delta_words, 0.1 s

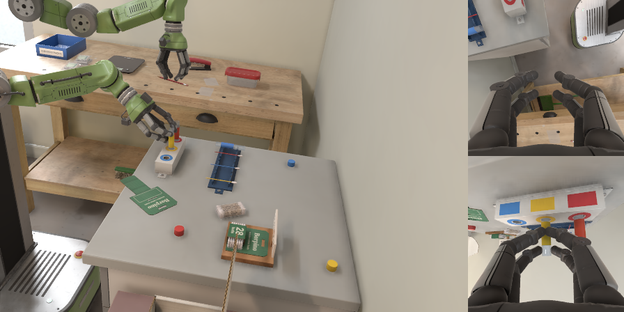R -138 593 1126, 78 57 -25, 30 0 95, 0, tips 18 -7 146, 18 6 146, -18 15 146, -18 -14 146. L -158 502 1401, 6 99 -15, -93 11 35, 25, tips 18 21 147, 18 -20 147, -18 -20 147, -18 20 147. Base. Camera 679, 6 50 87, 99 -11 0

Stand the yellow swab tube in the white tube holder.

R right 0t500501499i500498499m500495498r500504499 L right 0 tipaway 0 open 1t500500500i500500500m500500500r500500500 B500500500
